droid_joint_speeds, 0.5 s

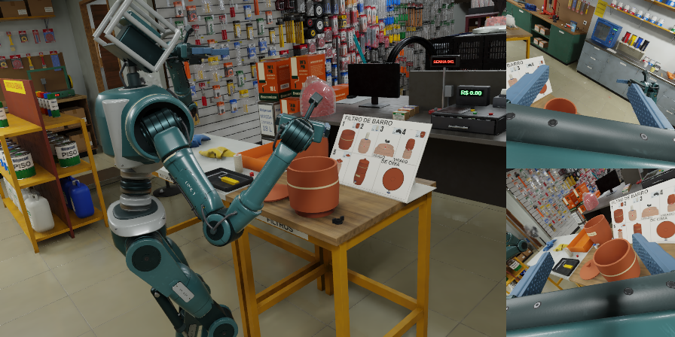R joints 15 33 40 110 -73 91 -21, 417 -347 400, 56 82 -7, 78 -55 -29, 110. L joints 68 43 -4 139 -99 78 40, 347 125 599, 66 -75 -7, -74 -66 11, 110. Torso joints 455. Base. Camera -120 -1320 643, 34 89 -31, 92 -39 -11

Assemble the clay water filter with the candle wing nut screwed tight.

[-0.01, 0.00, 0.01, 0.01, 0.01, 0.00, 0.01, 0.00, 0.01, 0.00, 0.01, 0.01, 0.01, 0.01, 0.01, 0.00, 0.000, 0.161, 0.032, 0.000]
